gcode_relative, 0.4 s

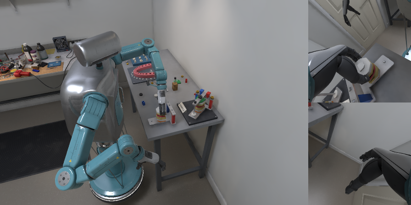R 317 -395 112, -9 0 -100, 100 0 -9, 96, tips 15 -12 123, 21 106 124, 4 106 125. L 404 24 103, -2 1 -100, -9 100 1, 56, tips 15 -11 124, 24 -81 125, 6 -82 125. Base. Camera 341 -912 963, 2 76 -65, 100 -5 -4

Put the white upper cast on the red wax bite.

T2 G91 G1 X-0.5 Y2.4 Z3.7 A0.2 B0.6 C0.8 S41.1
